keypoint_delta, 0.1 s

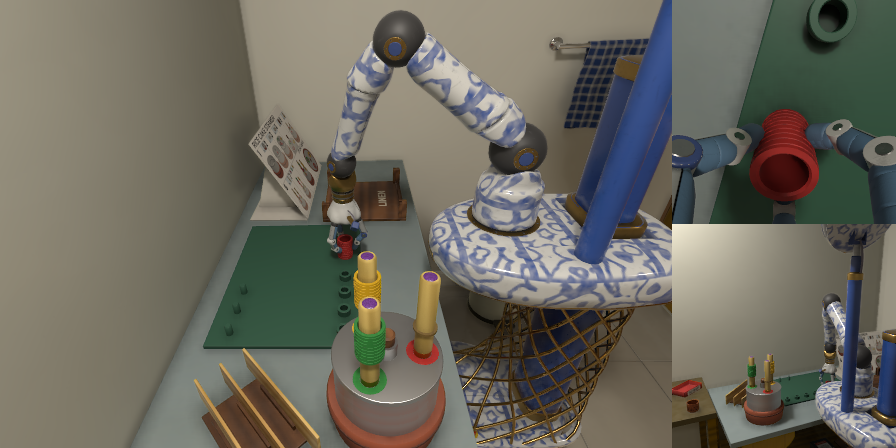R -5 639 889, 0 100 0, -98 0 22, 36, tips 0 -25 146, 22 13 146, -24 14 146. Camera 692, -3 54 84, 100 5 0

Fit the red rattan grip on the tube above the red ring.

R500488499484500503515500496t500530482i462478472m537478473
